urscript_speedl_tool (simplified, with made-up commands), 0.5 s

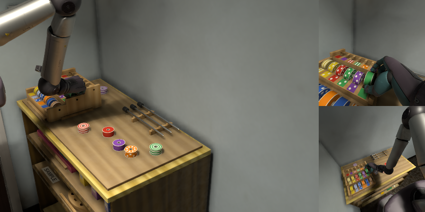R -361 681 1435, -14 80 59, 70 -34 63, 30, tips 15 15 125, 15 75 126, 7 44 66, -10 41 59, -21 40 54. Base. Camera 784, 0 46 89, 100 0 0

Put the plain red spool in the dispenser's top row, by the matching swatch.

speedl(in_tool([0.025, 0.016, -0.034, 0.04, -0.15, -0.01]), a=5)
rq_move(139)
set_thumb([0.002, -0.011, 0.000])
set_index([0.000, 0.017, 0.000])
set_middle([0.000, 0.000, 0.013])
set_ring([0.000, -0.003, 0.009])
set_little([0.001, -0.002, 0.007])
set_base([0.000, 0.000, 0.000])
